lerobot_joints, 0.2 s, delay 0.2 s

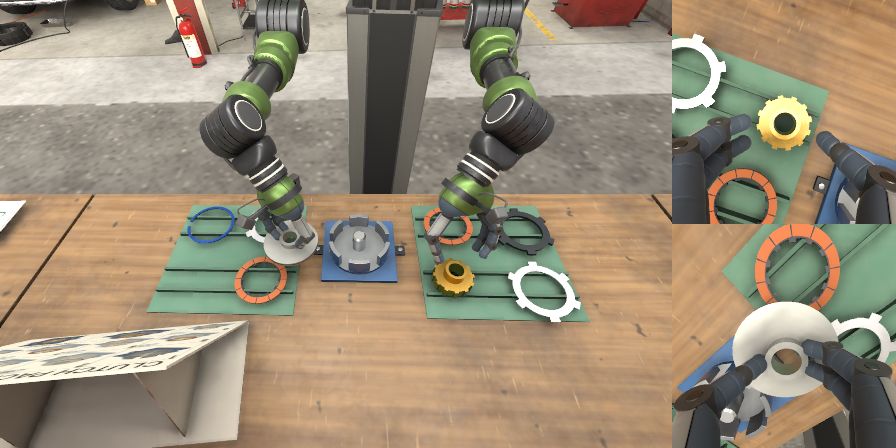R joints -5 9 85 35 -74 116, 549 -121 91, 0 0 -100, -42 -91 0, 33, tips 0 -24 144, 12 25 146, -12 26 146. L joints 2 -6 100 33 -63 98, 528 203 95, 33 15 -93, 42 -91 0, 63, tips 0 41 145, 12 -40 146, -12 -40 146. Torso joints 818. Base. Camera 885 67 588, -60 -16 -78, -21 98 -4
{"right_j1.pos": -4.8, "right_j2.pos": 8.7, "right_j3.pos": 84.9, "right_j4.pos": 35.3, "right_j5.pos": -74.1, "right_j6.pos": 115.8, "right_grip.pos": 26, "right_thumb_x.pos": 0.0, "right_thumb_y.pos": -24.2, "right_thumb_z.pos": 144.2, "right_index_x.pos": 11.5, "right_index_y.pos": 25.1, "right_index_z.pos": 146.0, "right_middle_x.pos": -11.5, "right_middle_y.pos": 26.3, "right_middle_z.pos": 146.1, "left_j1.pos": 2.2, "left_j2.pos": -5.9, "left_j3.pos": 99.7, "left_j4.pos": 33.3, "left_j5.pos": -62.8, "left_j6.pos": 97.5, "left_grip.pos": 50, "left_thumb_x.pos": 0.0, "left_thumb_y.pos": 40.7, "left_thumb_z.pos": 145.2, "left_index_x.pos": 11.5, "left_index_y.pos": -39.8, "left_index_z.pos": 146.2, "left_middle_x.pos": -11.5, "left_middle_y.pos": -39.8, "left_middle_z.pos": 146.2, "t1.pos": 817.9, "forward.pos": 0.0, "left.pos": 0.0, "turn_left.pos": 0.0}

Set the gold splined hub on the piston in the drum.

{"right_j1.pos": -19.5, "right_j2.pos": 5.8, "right_j3.pos": 88.5, "right_j4.pos": 30.0, "right_j5.pos": -66.7, "right_j6.pos": 129.3, "right_grip.pos": 14, "right_thumb_x.pos": 0.0, "right_thumb_y.pos": -5.7, "right_thumb_z.pos": 138.1, "right_index_x.pos": 11.5, "right_index_y.pos": 10.1, "right_index_z.pos": 141.8, "right_middle_x.pos": -11.5, "right_middle_y.pos": 9.3, "right_middle_z.pos": 141.1, "left_j1.pos": 2.2, "left_j2.pos": -5.9, "left_j3.pos": 99.7, "left_j4.pos": 33.3, "left_j5.pos": -62.7, "left_j6.pos": 97.5, "left_grip.pos": 51, "left_thumb_x.pos": 0.0, "left_thumb_y.pos": 40.9, "left_thumb_z.pos": 145.1, "left_index_x.pos": 11.5, "left_index_y.pos": -40.1, "left_index_z.pos": 146.2, "left_middle_x.pos": -11.5, "left_middle_y.pos": -40.1, "left_middle_z.pos": 146.2, "t1.pos": 818.0, "forward.pos": 0.0, "left.pos": 0.0, "turn_left.pos": 0.0}
